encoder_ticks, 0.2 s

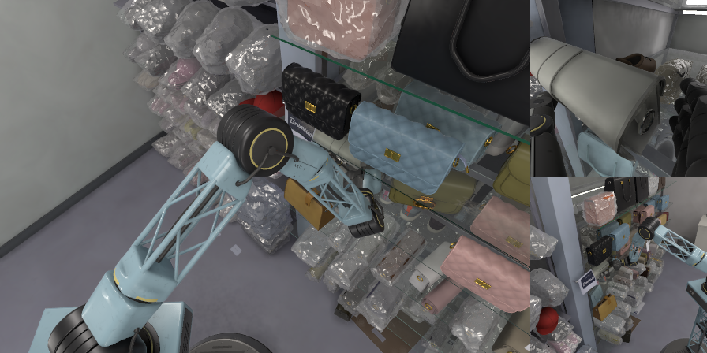R joints 45 61 -21 98 -49 -79 119, 658 -624 354, 98 -14 -16, -14 -99 0, 152, tips 0 -96 174, 30 91 178, 0 90 178, -30 90 178. Torso joints 671. Camera -61 -403 1241, 60 9 -80, -1 -99 -12
2560,2738,1807,3165,1487,1147,3407,152,0,-96,174,30,91,178,0,90,178,-30,90,178,671

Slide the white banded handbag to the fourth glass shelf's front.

2557,2736,1810,3169,1500,1155,3403,152,0,-93,176,30,91,178,0,91,178,-30,90,178,671
